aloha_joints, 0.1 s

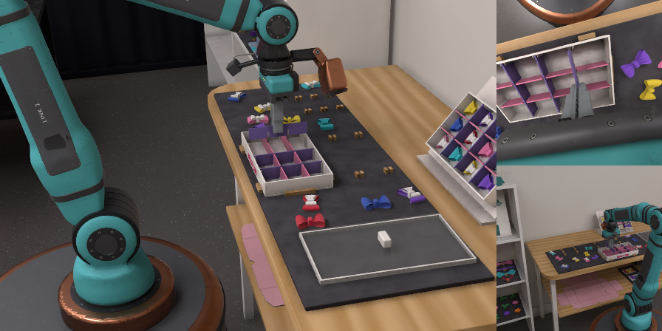R joints -22 -19 131 0 68 -2, 413 141 70, 0 0 -100, -41 91 0, 1. Camera 676 -1183 658, -22 87 -45, 97 22 -5
[-0.384, -0.326, 2.280, -0.004, 1.185, -0.033, 0.01]

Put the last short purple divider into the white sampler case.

[-0.385, -0.327, 2.285, -0.005, 1.182, -0.031, 0.00]
